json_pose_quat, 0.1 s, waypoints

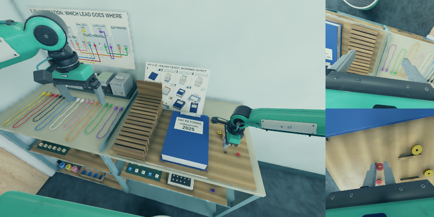R 545 -245 65, 0 0 -100, 100 -9 0, 18. L 435 323 379, 0 0 -100, 0 100 0, 110. Base. Camera 135 13 679, 70 11 -70, 16 -99 0
{"right": {"position": [0.545, -0.245, 0.065], "rotation": [0.002, 0.739, 0.674, 0.001], "gripper": 0.018}, "left": {"position": [0.435, 0.323, 0.379], "rotation": [0.001, 0.000, -1.000, 0.000], "gripper": 0.110}, "base": [0.000, 0.000, 0.000]}

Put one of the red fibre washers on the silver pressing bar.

{"right": {"position": [0.618, -0.188, 0.102], "rotation": [0.002, 0.739, 0.674, 0.007], "gripper": 0.000}}
